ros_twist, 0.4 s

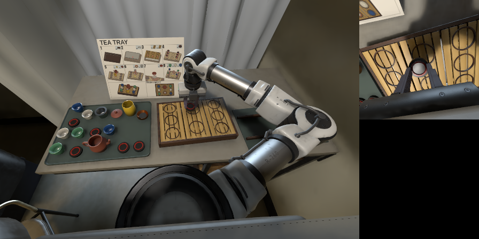R 684 -85 93, 0 0 -100, 3 -100 0, 36. Base. Camera 242 -5 603, 58 -4 -82, -6 -100 0

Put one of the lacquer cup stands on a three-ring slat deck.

twist: {linear: {x: 0.068, y: -0.216, z: -0.024}, angular: {x: 0.00, y: 0.01, z: -0.25}}
gripper: {position: 0.032}
cmd_vel: {linear: {x: 0.000, y: 0.000}, angular: {z: 0.000}}
